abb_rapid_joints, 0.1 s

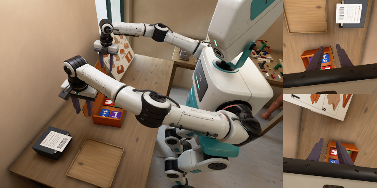R joints 101 18 -92 44 -86 94 -63, 646 -202 985, 10 0 -99, -99 1 -10, 44. L joints 107 10 -108 40 -71 88 -63, 648 150 984, 11 0 -99, 99 -1 11, 44. Torso joints 309. Base. Camera 365 549 1547, 5 -71 -71, -99 -12 6
T_ROB_R: MoveAbsJ [101.5,17.9,-91.9,44.1,-86.1,93.6,-63.2], vmax, fine, tool0;
T_ROB_R: g_MoveTo 43.9;
T_ROB_L: MoveAbsJ [106.7,9.6,-108.0,39.5,-70.7,87.8,-62.8], vmax, fine, tool0;
T_ROB_L: g_MoveTo 44.2;
Set_torso [309.2];
Set_base [0.0,0.0,0.0];

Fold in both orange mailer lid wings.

T_ROB_R: MoveAbsJ [101.4,15.4,-91.8,43.5,-86.0,93.6,-61.3], vmax, fine, tool0;
T_ROB_R: g_MoveTo 3.9;
T_ROB_L: MoveAbsJ [106.3,6.6,-107.6,37.6,-70.6,88.0,-61.6], vmax, fine, tool0;
T_ROB_L: g_MoveTo 4.2;
Set_base [-0.1,0.0,0.0];
